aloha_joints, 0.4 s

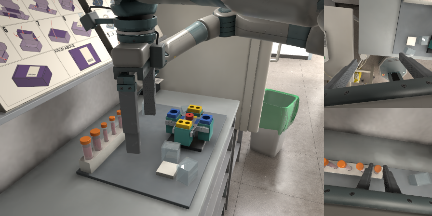R joints 96 34 -110 83 -116 61 -105, 827 -272 1026, 53 -13 -84, -25 -97 0, 30. L joints 122 33 -112 90 -64 87 -129, 635 204 1231, 0 0 -100, 0 -100 0, 128. Torso joints 787. Base. Camera 523 620 1484, 15 -88 -45, -99 -16 -2
[2.133, 0.578, -1.952, 1.570, -1.110, 1.525, -2.250, 1.00, 1.682, 0.597, -1.922, 1.457, -2.023, 1.069, -1.839, 0.24, 0.787, 0.000, 0.000, 0.000]

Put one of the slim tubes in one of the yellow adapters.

[2.133, 0.578, -1.952, 1.570, -1.110, 1.525, -2.250, 1.00, 1.699, 0.600, -1.916, 1.462, -2.007, 1.083, -1.851, 0.13, 0.788, 0.000, 0.000, 0.000]
